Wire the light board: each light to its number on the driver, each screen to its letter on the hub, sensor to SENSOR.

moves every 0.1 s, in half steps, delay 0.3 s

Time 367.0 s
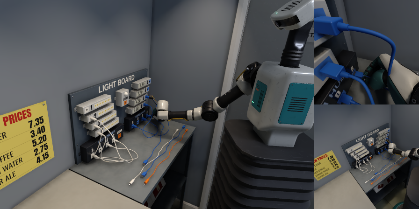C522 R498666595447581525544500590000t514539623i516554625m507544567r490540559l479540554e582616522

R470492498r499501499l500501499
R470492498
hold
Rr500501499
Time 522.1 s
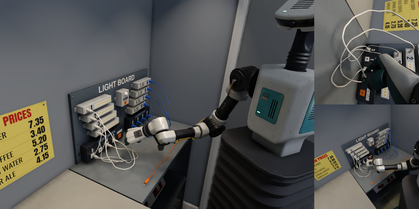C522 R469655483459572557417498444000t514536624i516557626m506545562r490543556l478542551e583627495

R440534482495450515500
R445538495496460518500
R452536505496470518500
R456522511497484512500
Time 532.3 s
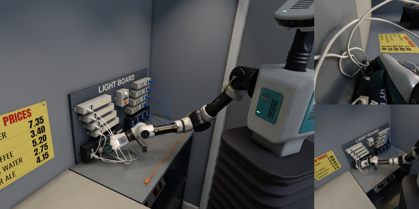C522 R441666479426563522457481412005t515533625i515562625m507543575r490540566l478539560e564620496

Rt501505499i501496499
R498496499t501509497i502491497m500500498r500500499l501501499
R496496500t500510497m500500497r500500498l501501498
R496494500t500509497i501492498r500500497
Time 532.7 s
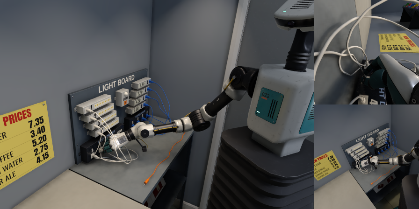C522 R441666479426563522457481412000t515536625i516559626m507543575r490540566l478539560e563620496

R495494498m500500498l500500498
R491494500
R490494502
R489494506
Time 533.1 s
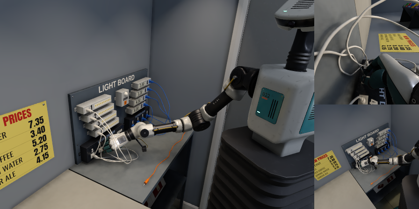C522 R441666479426563522457481412000t516538625i517558625m507544572r490540564l479540558e563620496

R486494507
R483494508
R481494509
R481494509
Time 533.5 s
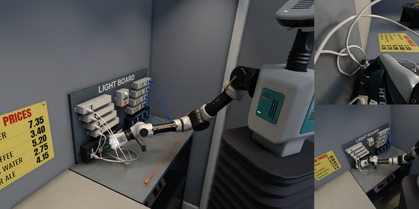C522 R440666479426563522458481412000t517538625i516558626m507544571r490540563l478539557e562619496

hold
Rt496511497i501489497m500500499r500501499
Rt498512496i502487496l501500499
Rt498514495i502486495m500500498
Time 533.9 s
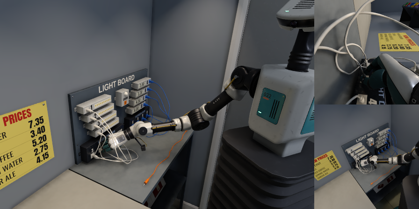C522 R439665480426564522458481412000t520537625i516559626m507544571r490540563l478539557e561619496

hold
R497498501t499513496i502488496
R501498498t498504498i501496498m500500502r500500501l500500501
R503496497t498494499i500504499r500499503l500500502
Rt497491500i499507500l500499502
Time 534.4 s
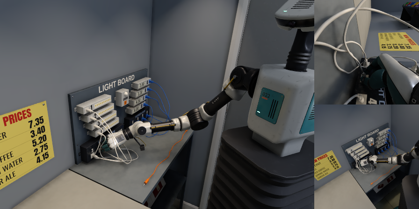C522 R438665481426563522458481411000t518537625i516559626m507544569r490541562l479539556e560619496

R506494496t498490500i499508500m499500502r500500502l500500502
R511492494t499494500i499505500m499500502r500500502l500500502
R519484491t500498500m500500502
R528474486m500500502
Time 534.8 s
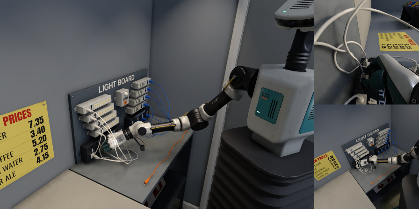C522 R438665481426563522457481412006t516532624i516562625m507544571r490540564l479539558e561619496

R536466483
R542462479i500499500
R537468481
R523480488
